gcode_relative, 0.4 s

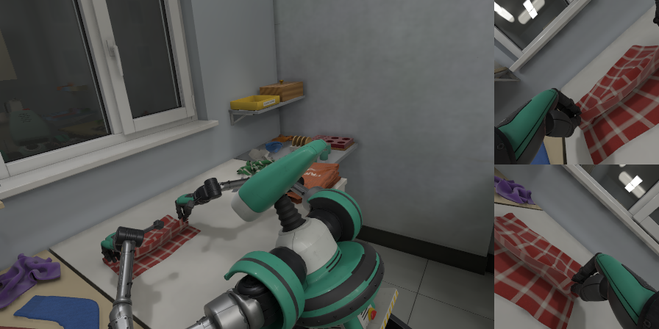R 678 7 843, 32 5 -95, 93 15 32, 0, tips 13 44 124, 21 50 126, 5 52 126, -13 47 122, -28 49 110. L 667 277 844, 32 -3 -95, -94 14 -32, 0, tips 15 -52 120, 21 -57 126, 4 -51 124, -13 -49 122, -27 -51 110. Base. Camera -220 649 1442, 60 -72 -35, -79 -61 -9

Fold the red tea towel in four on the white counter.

T1 G91 G1 X33.9 Y-0.2 Z46.9 A1.2 B-4.4 C1.5 S0.0
T2 G91 G1 X34.6 Y0.1 Z46.8 A-1.0 B-4.2 C-0.1 S0.0
